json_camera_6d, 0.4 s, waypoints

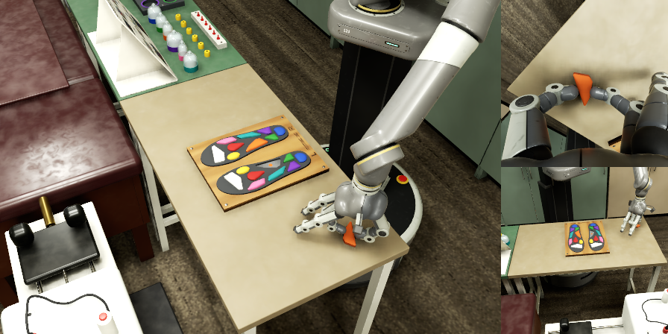R 235 159 1197, -5 68 73, -96 -24 16, 19, tips 0 -23 158, 30 118 163, 0 19 160, -30 113 166. Base. Camera 986, -1 -69 -72
{"arm": {"position": [0.235, 0.159, 1.197], "rotation": [-0.285, 0.692, -0.664, -0.957, -0.242, 0.158], "gripper": 0.019, "thumb": [0.000, -0.023, 0.158], "index": [0.030, 0.118, 0.163], "middle": [0.000, 0.019, 0.160], "ring": [-0.030, 0.113, 0.166]}, "base": [0.000, 0.000, 0.000]}

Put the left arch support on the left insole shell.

{"arm": {"position": [0.213, 0.113, 1.192], "rotation": [-0.042, 0.713, -0.700, -0.998, -0.068, -0.009], "gripper": 0.004, "thumb": [0.000, -0.020, 0.157], "index": [0.030, 0.112, 0.167], "middle": [0.000, 0.015, 0.159], "ring": [-0.030, 0.107, 0.171]}, "base": [0.000, 0.000, 0.000]}
